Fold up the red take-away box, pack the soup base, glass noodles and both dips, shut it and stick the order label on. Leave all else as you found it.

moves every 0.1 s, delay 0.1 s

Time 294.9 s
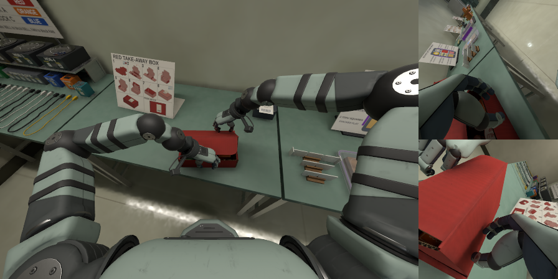C555 R514618346515598512403513518036t512515604i519564605m505564605r492534556e575534292 L496628307500600503400500497035t513484604i520437605m505437605r491466556e407578297 E500554

R502507495 L500501514517499500500
R501509493 L500501515517499501500
R500506494 L500501514516500501500
R501506493 L501500513514500500500e499508499
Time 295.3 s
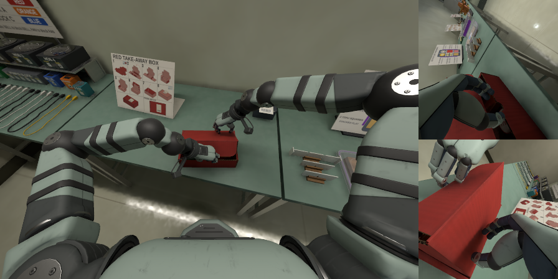C555 R514620345515598512403513518036t512515604i520563606m505564605r492534556e575534292 L496628314499596528400500497035t513484604i520437605m505437605r492466556e406578297 E500554

R501508493 L501499509508499500500
R501510494 L501499503
R501509495i503500499
R502510495 L500501500
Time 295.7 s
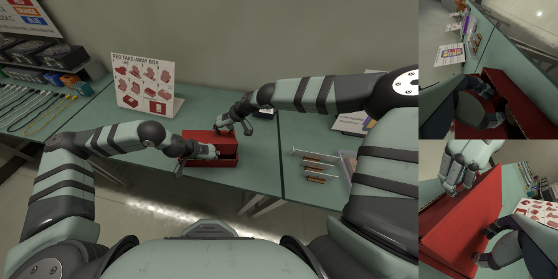C555 R514621344515598512403513518035t512515604i519562606m505564605r492534556e575535292 L496628318499593538400500497035t513484604i520437605m505437605r491466555e406579297 E500554

R502511495
R502511494 L500500501
Ri503502501
L501499501
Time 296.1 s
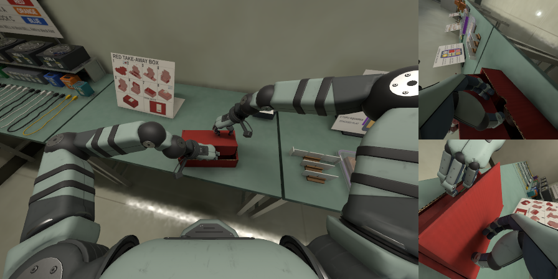C555 R514622344515598512402512519035t512515604i519561604m505564605r492534556e575535293 L496629318499593538400500497035t513484604i520437605m505437605r491466555e406580297 E500554

R503509495i503503502 L501498499
L500498496r501499500
R502508495499499498500i503504501 L500498493
R502507496i503504501 L500499492
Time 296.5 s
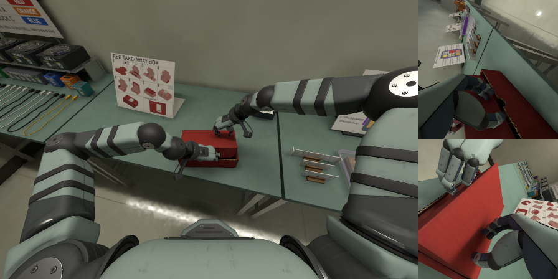C555 R514622344515598512402512518035t512515604i520562605m505564605r492534556e575536293 L496629316499592538400500497035t513484604i520437605m505437605r492466555e406580297 E500554

L500499494
Ri502503501
L500499498500500500500
Ri500502500 Lr499501500
R500501497 L498499497
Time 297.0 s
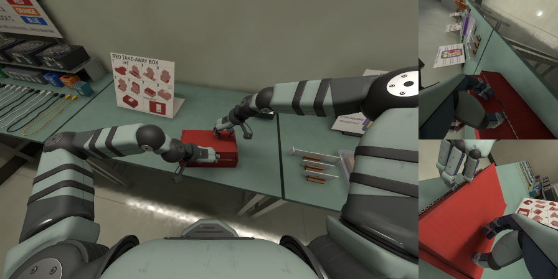C555 R514624343516598511403513518036t512515604i522563606m505564605r492534556e575536293 L496628314499593538400500496035t513484604i520437605m505437605r492466555e406579296 E500554

R500503493i500502500 L486496493498499500500
R500506488i500502500 L472492490496497499500
R500506485 L461490493492493498500
R500505485i500501500 L456490497488490498500e465496469
